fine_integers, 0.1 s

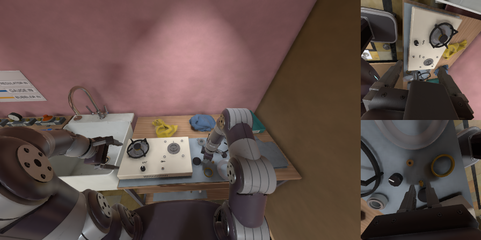R 421 -196 63, 3 8 -100, -95 32 -1, 27. L 319 267 332, 30 -32 -90, 95 3 30, 94. Base. Camera 24 -4 822, 72 -4 -69, -5 -100 0
42143,-19584,6344,-17845,24975,673,2688,31899,26681,33153,19249,18845,-135,9400,0,0,0

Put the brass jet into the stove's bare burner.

42138,-19556,5265,-17863,24982,685,2688,31898,26696,33154,19251,18848,-132,9400,6,0,-1
